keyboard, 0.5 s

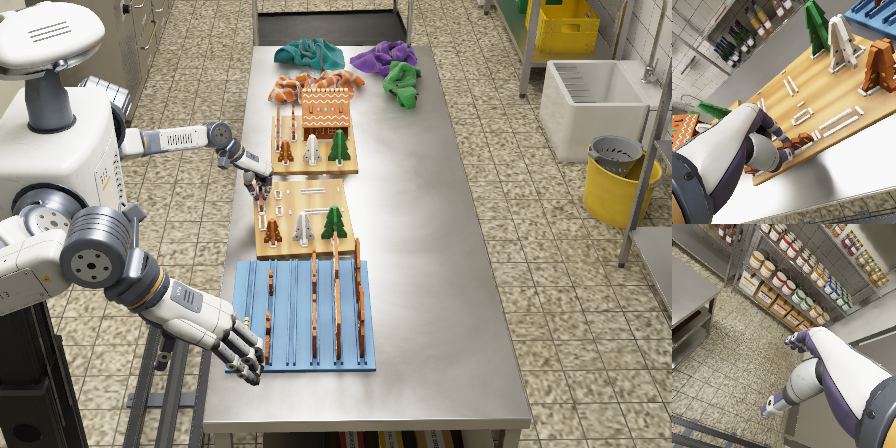R -154 760 746, 0 100 0, 100 0 1, 96, tips 15 -12 123, 21 106 124, 4 106 125, -13 107 122, -28 104 102. L -195 1293 1902, 3 100 1, -99 4 -12, 0, tips 15 -37 124, 16 -55 125, 7 -45 62, -10 -43 56, -22 -42 51. Base. Camera 2189, 0 59 81, 100 -1 0

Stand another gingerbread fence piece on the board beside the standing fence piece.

L> z11 thumb -1 14 1 index -2 -16 1 middle 0 3 4 ring 0 1 4 little 1 3 3
